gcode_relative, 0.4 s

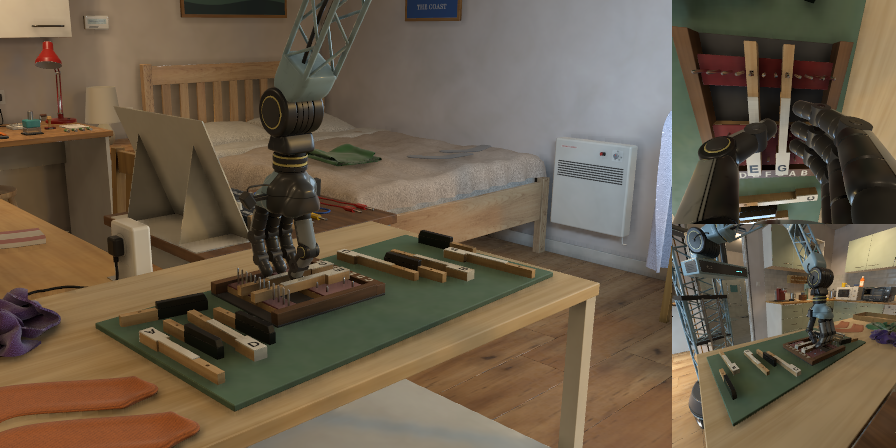R 820 54 62, 8 -4 -100, 93 -37 9, 18, tips 0 -22 176, 30 20 178, 0 20 178, -30 20 179. Camera 144 1132 473, 46 -85 -26, -88 -47 0

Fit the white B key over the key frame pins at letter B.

G91 G1 X-4.1 Y-5.4 Z23.0 A0.0 B0.0 C-1.5 S18.5
